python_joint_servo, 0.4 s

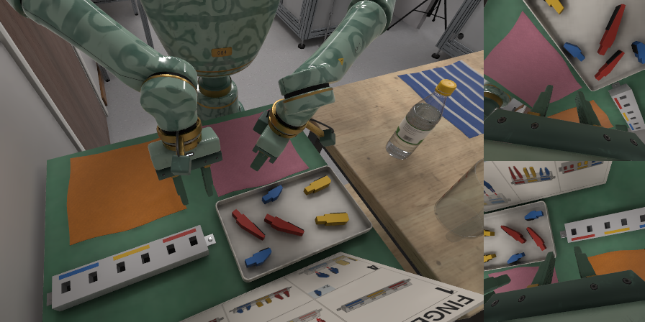R joints 104 22 -125 82 106 -58 68, 576 -141 143, 28 5 -96, 16 -99 0, 38. L joints 86 9 -100 62 130 -88 123, 507 12 126, -18 -20 -96, 74 -67 0, 44. Torso joints 412. Base. Camera 851 -140 595, -58 18 -80, 25 97 4
right.servo_j([1.815, 0.386, -2.188, 1.432, 1.851, -1.010, 1.185])
right.gripper.move(0.038)
left.servo_j([1.507, 0.158, -1.751, 1.080, 2.274, -1.527, 2.143])
left.gripper.move(0.044)
torso.move(0.412)
base.move(0.000, 0.000, 0.000)

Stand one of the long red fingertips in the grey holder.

right.servo_j([1.817, 0.384, -2.189, 1.433, 1.850, -1.011, 1.190])
left.servo_j([1.508, 0.163, -1.751, 1.087, 2.272, -1.524, 2.143])
base.move(0.018, -0.028, -0.036)
